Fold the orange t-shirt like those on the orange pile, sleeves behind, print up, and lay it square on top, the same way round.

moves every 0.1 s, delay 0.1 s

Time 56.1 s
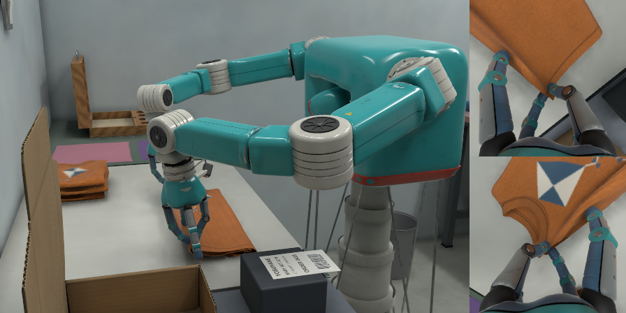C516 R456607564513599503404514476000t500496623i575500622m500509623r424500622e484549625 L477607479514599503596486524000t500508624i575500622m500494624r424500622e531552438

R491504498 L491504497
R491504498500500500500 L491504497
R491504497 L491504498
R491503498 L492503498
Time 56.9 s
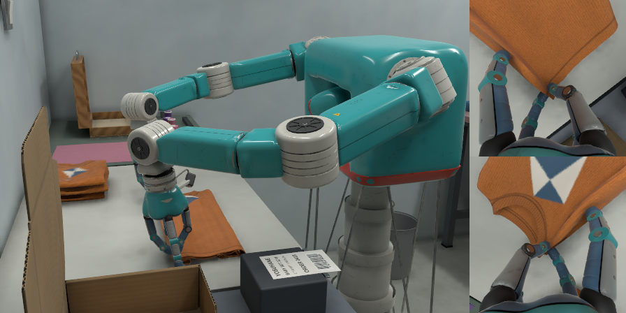C516 R447611562514599504404515476000t500496623i575500622m500509623r424500622e485550615 L469611477514599504596486524000t500508625i575500622m500494624r424500622e527553444

R494501498 L494501498500500500500
R495501498 L495501499
hold
hold
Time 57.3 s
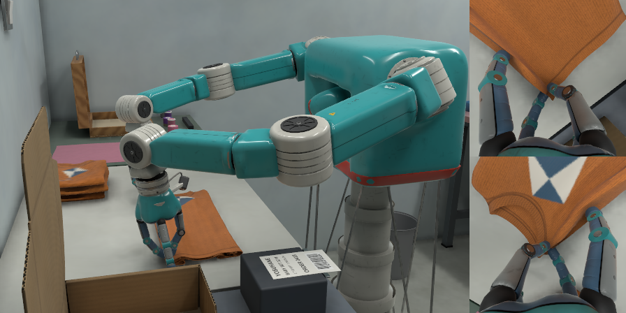C516 R445612561514599503404515476000t500496623i575500622m500509623r424500622e486550611 L466612476514599504596485524000t500508625i575500622m500494624r424500622e525553446

L501498500
hold
hold
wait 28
R499499500t500527478m500463467 L499498499t500470476m500538464
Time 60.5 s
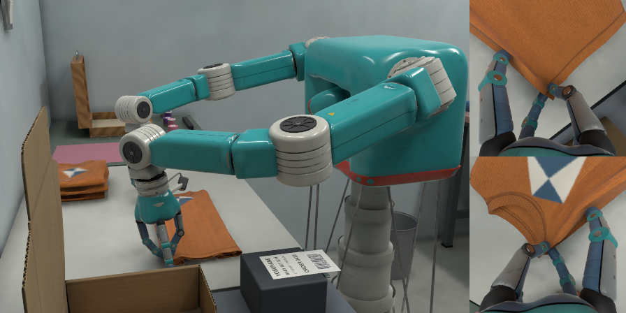C516 R444612561514599503404515476000t500496623i575500622m500509623r424500622e486550611 L466612476514599504596486524000t500508625i575500622m500494624r424500622e525553446

R498498500500500502500t500514487i506500497m500475480r494500497 L498498499500500502500t500482486i506500497m500525479r494500497
R498498499499500503500t500491497i514500492m500501495r488500493 L498498500499500503500t500505496i512500494m500498495r488500494
R498498500499500502500t500478500i517500490m500519500r481500488 L498499499t500517499i516500491m500478500r481500488
R498499500499500502500t500477500i515500490m500523501 L498499499499500502500t500522499m500474500r484500489
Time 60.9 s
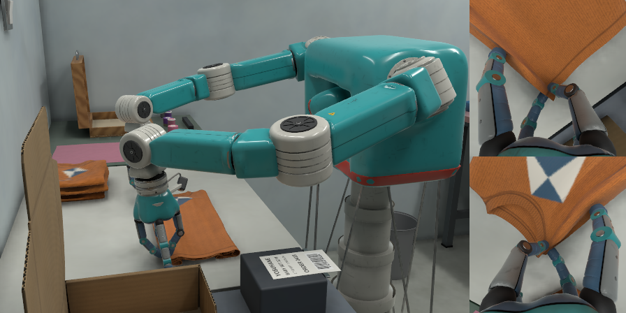C516 R443612561512599503404512476004t500491621i583500618m500508620r417500618e486550611 L465612476511599503596488524003t500510622i583500618m500494621r416500618e525553446

R498498499499500503500t500480501i510500493m500522503 L498498499499500503500t500520501i509500493m500476502
R498498499500500503500t500492500m500510501r496500496 L498498500t500509500m500489501
R498498499500500502500m500503500 L498498500500500502500t500502501m500497501
R498499499499500502500r497500497 L498499500500500503500t500499500i503500497
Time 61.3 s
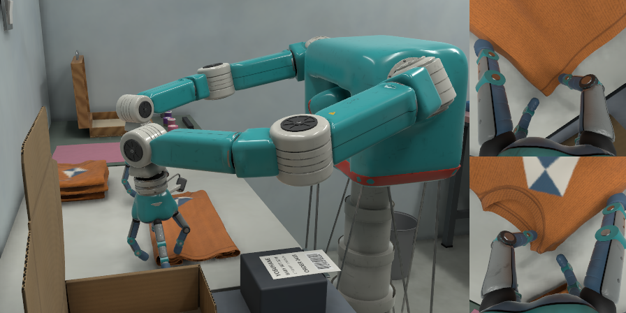C516 R442612560508600502403508476047t500470623i596500609m500530623r406500611e486550612 L463612476509600502597491524048t500531623i592500612m500470623r404500609e525553446

R498498499499500503500t500501500m500499500r498500498 L498498499499500503500
R498498500499500503500r498500498 L498498499499500503500t500499500
R498498500 L498498500
R498499500500500502500r498500498 L498499500500500502500
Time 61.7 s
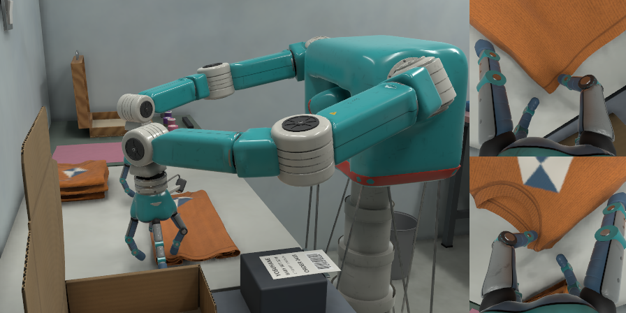C516 R440612560505600501403505476046t500470623i596500609m500529623r407500612e486550613 L462612475504600501597496525046t500530623i592500612m500470623r404500609e526553445

R498498499499500503500r498500498e498495502 L498498500499500503500
R498498500499500503500r496500496e499497504 L499498499499500503500
R498498500499500503500e499499503 L498498499499500502500
R498498499499500503500 L497498499499500503500
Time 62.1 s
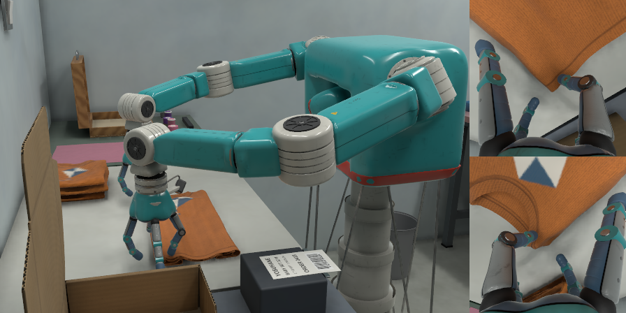C516 R439612560501600500403501476045t500470623i596500609m500529623r408500612e485549614 L461612475501600500597499525046t500529623i592500612m500470623r404500609e526553445

R496496498499500503500 L496497499499500504500
R496496499499500503500 L496496499499500504500
R496496499499500504500 L496496499499500504500
R495497499499500504500 L495496499499500504500
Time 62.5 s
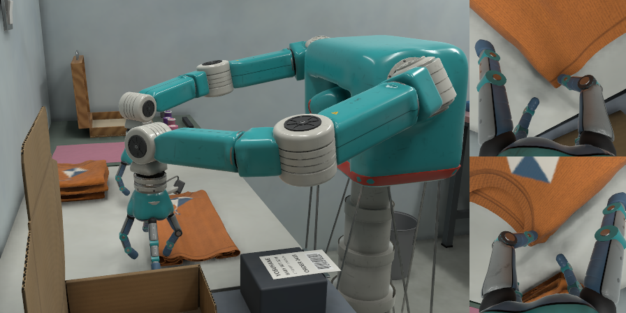C516 R437611559496600499403496476045t500470623i596500609m500529623r408500612e485548615 L458611475495600499597505525046t500529623i592500612m500470623r404500609e526552444

R496497499499500504500 L495496498499500504500
R496496499499500504500 L496496498499500504500
R496495499499500504500 L497495499499500504500
R499492499 L499492500
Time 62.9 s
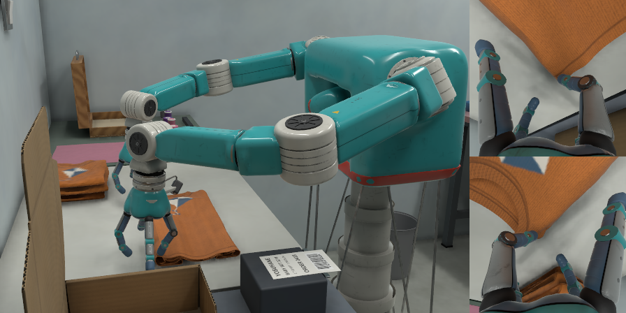C516 R435610559491600497403490476045t500470623i596500609m500529623r408500612e485548616 L456610474490599497596510525046t500529623i592500612m500470623r404500609e527552444

R503488501500500501500 L502488500
R504483502500500501500 L504483501500500501500
R505480502 L505480502
R506478501500500501500 L505478502500500501500
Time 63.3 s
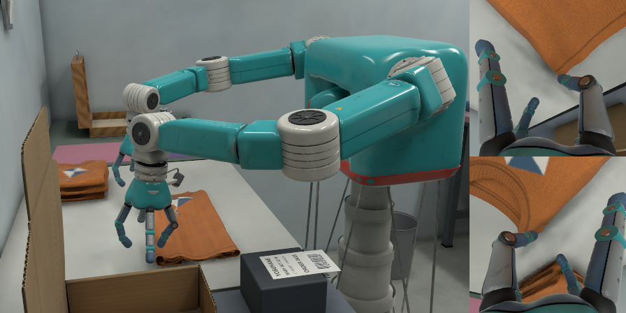C516 R435605559488599497404487476045t500470623i596500609m500529623r408500612e484546618 L457605474487599497596513524046t500529623i592500612m500470623r404500609e528550442

R505478501500500501500 L505478502
R505479501499500501500 L505479501500500501500
R505480502 L505480501
R505482502500500501500 L505482501
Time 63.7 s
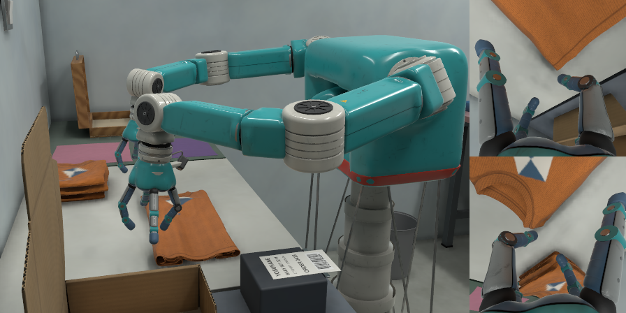C516 R437596559486599496404486476045t500470623i596500609m500529623r408500612e483542621 L459596474486599497596514524046t500529623i592500612m500470623r404500609e529546440

R504485501 L504485501500500501500
hold
R501497500 L501497501
hold
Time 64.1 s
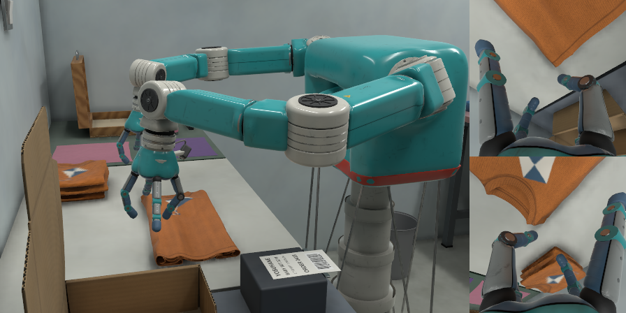C516 R438592559486599496404485476045t500470623i596500609m500529623r408500612e483539623 L460592475485599497596515524046t500529623i592500612m500470623r404500609e529543439

R501498500 L501498500
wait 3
R501498499
L501498500
hold
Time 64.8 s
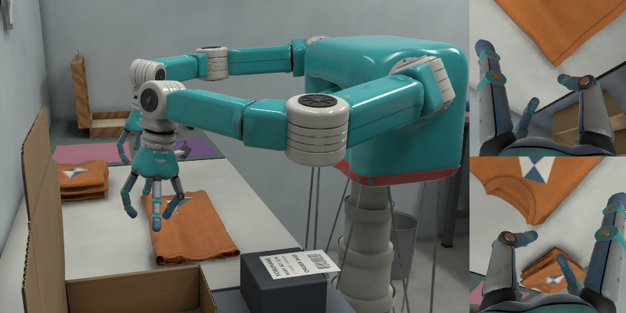C516 R438592559486599496404485476045t500470623i596500609m500529623r408500612e483539623 L460592475485599497596515524046t500529623i592500612m500470623r404500609e529543439

hold
R508499500500497500500 L500498503500497500500
R516499500501493500500 L499499506500493499500
R521498500501491500500 L498499508501491499500
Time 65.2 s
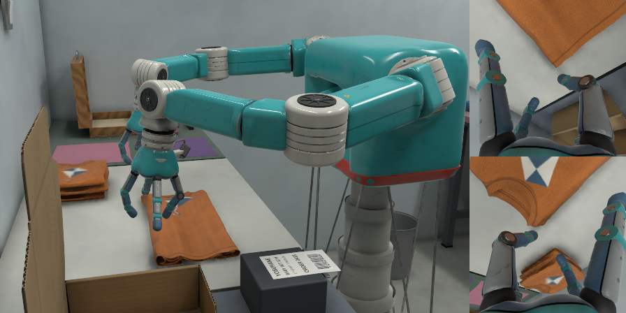C516 R440592559486599496405485473045t500470623i596500609m500529623r408500612e483539624 L459591475486599496595515528046t500529623i592500612m500470623r404500609e529543439

R523499499501490499500e500498509 L498499509501490499500
R525499498502489499500 L498499509501489499500
R527499498502488499500 L498499511502488499500
R528500497502487499500 L498499512502487499500
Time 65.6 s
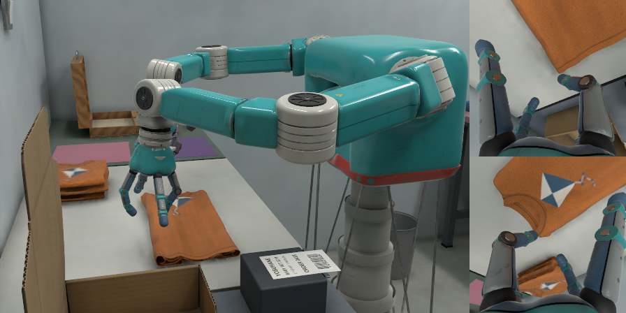C516 R450592558487599496410487458045t500470623i596500609m500529623r408500612e483538627 L458592479488599496590512542046t500529623i592500612m500470623r404500609e526543442

R528500496502486499500 L498499513502486498500
R529500495502485499500 L498500514502485498500
R529500494502484499500 L497501515502485499500
R527500492502484499500 L497501516502484499500
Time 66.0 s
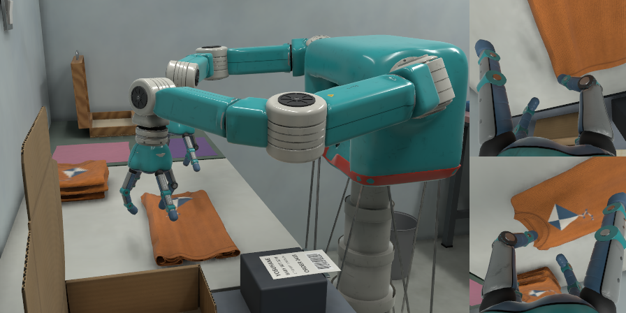C516 R462592556489599497421490439045t500470623i596500609m500529623r408500612e483539628 L457592485492600497579508561046t500529623i592500612m500470623r404500609e523544447

R525501490502484499500 L498501516502483498500
R523501488502483499500 L498501517502483498500e492507515
R521501487502483499500 L498501518502483498500
R517501485502484499500 L498502518502484498500
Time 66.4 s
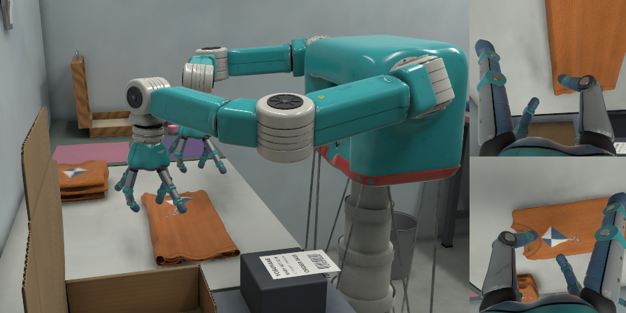C516 R473593551492600497440493421045t500470623i596500609m500529623r408500612e483540625 L456593493496600498561504579046t500529623i592500612m500470623r404500609e519546453

R514502483502485499500 L498501518501485499500
R512503482501486499500e502499481 L499503518501486499500
R511503482501487499500 L500504518500487499500
R510504482501488499500 L500504518500488499500
